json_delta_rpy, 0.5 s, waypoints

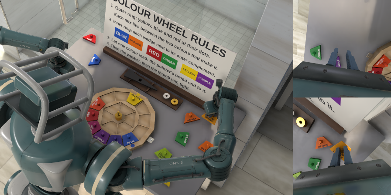R 558 -334 60, 16 17 -97, 76 -65 1, 12. L 334 268 60, 0 0 -100, 17 -99 0, 27. Base. Camera -296 -528 1401, 47 28 -83, 56 -83 4

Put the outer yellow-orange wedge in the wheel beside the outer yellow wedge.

{"right": {"position": {"x": -83.3, "y": 141.1, "z": 23.7}, "rotation": {"roll": 0.2, "pitch": 1.0, "yaw": 32.3}, "grip": 0.07}, "left": {"position": {"x": 0.1, "y": 0.1, "z": -0.1}}, "base": {"forward": -0.1, "left": 0.0, "turn_left": 0.0}}
